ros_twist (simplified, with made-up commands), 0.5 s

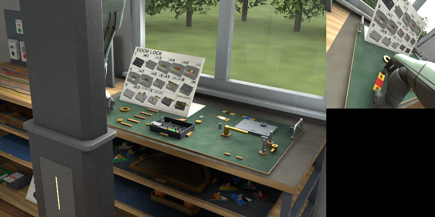R 488 445 16, 0 0 -100, 83 -55 0, 34, tips 21 20 134, 21 94 135, 8 52 82, -13 49 73. Base. Camera -799 -758 735, 78 51 -37, 55 -83 1

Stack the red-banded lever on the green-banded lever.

twist: {linear: {x: 0.000, y: 0.000, z: 0.044}, angular: {x: 0.00, y: 0.00, z: 0.00}}
gripper: {position: 0.019}
thumb: {thumb_x: 0.000, thumb_y: 0.000, thumb_z: 0.000}
index: {index_x: 0.000, index_y: 0.000, index_z: 0.000}
middle: {middle_x: 0.000, middle_y: 0.001, middle_z: -0.006}
ring: {ring_x: 0.000, ring_y: 0.002, ring_z: -0.007}
cmd_vel: {linear: {x: 0.000, y: 0.000}, angular: {z: 0.000}}
